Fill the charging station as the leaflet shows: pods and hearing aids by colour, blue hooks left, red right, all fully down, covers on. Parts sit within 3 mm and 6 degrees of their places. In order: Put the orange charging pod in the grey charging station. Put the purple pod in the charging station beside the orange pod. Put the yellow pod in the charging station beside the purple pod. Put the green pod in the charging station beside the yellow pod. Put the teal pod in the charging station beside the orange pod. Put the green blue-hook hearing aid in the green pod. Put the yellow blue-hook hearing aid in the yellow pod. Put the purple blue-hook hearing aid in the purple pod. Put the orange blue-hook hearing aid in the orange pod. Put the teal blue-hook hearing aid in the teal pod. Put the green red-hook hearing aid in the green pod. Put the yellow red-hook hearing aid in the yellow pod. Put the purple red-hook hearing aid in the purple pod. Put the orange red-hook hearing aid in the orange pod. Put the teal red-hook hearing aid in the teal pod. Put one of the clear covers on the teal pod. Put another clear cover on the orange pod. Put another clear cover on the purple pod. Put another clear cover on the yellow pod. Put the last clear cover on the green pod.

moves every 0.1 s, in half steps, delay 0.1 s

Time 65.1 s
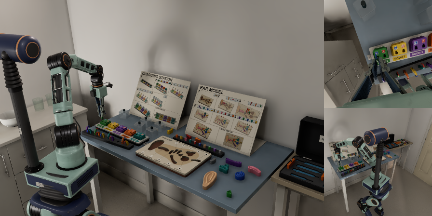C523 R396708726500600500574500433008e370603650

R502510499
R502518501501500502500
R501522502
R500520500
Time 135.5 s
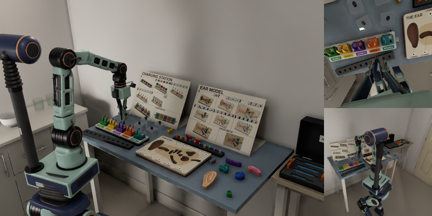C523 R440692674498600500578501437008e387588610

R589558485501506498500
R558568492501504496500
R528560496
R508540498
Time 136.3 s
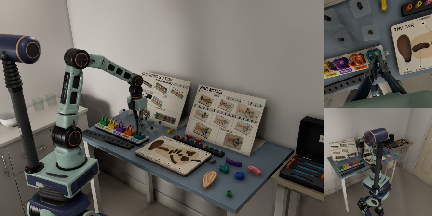C523 R458708671500600500575500434008e399593623

hold
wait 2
R500510500501502502500
R500518500e504506515
R500522500
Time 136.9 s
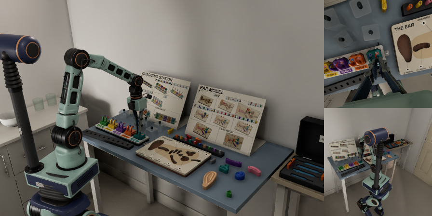C523 R457709671500600500575500434008e400593624

R500520500
R500516500
R500512500
R500506500
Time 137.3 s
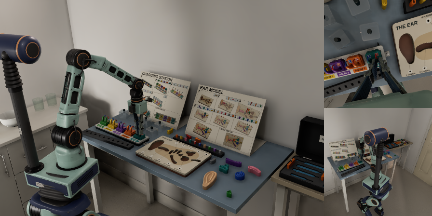C523 R458713671499600500575501433008e400594626

hold
hold
R500504500501500502510
R500504500501500502505
hold
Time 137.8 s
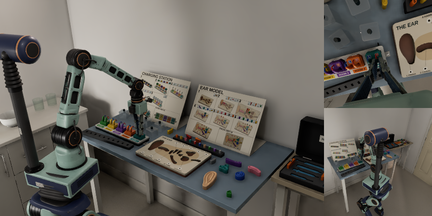C523 R458713671499600501574501433008e401594626

hold
R500492500
R500480500
R505460505
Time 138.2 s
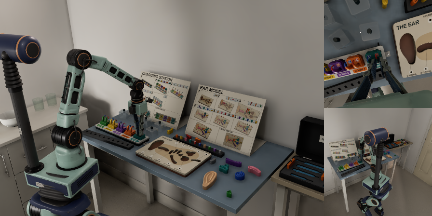C523 R457713671498600501575502433013e401594626

R512436513499502498500
R531438535499506498500
R555464561498510501500
R567496572498510501500
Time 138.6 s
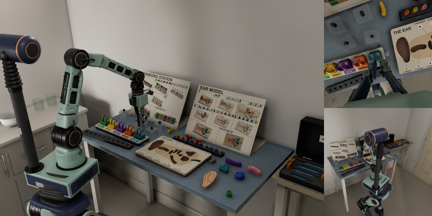C523 R461702675500600501573501432013e400593625

R559516566500510500500
R539524543
R524528524501504498500
R510522512
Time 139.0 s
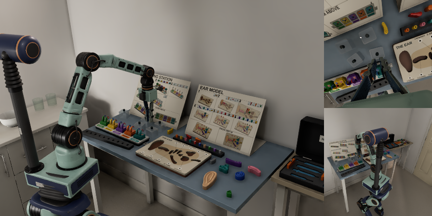C523 R473703688499600500569501427013e409601637

R501514504
R500506500500500500500
hold
hold
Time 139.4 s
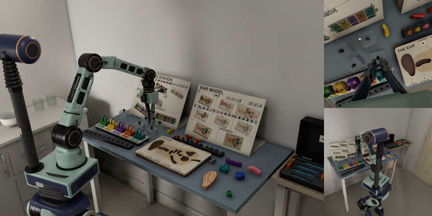C523 R474706689500600500568500426013e410603639

hold
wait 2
R500512500500500500519
R500522500
R500530500
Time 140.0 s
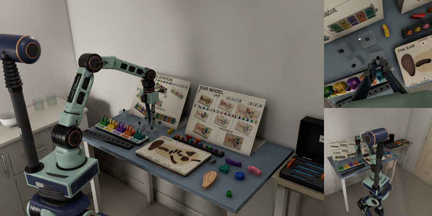C523 R474707689500600500568500426016e410603640

R500530500
R502526499
R500520500
R500510500
